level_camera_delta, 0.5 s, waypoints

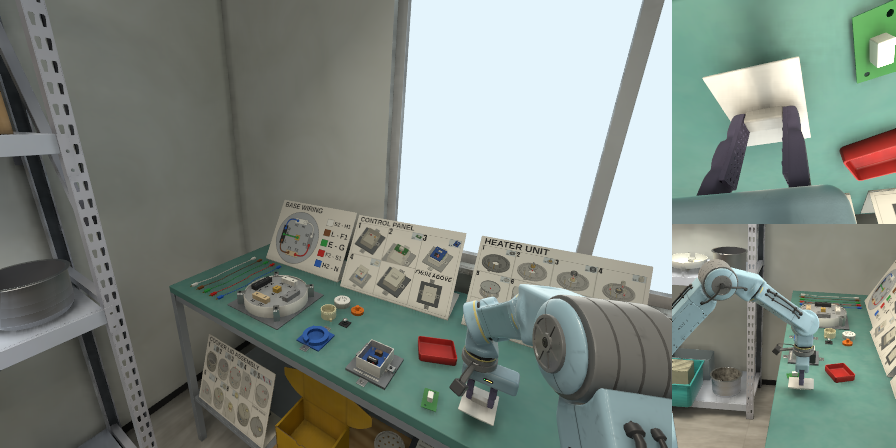R 306 572 529, 0 100 1, -83 0 56, 31. Base. Camera 1474, 0 31 95, 100 0 0

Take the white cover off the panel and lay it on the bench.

R530528479500500500469
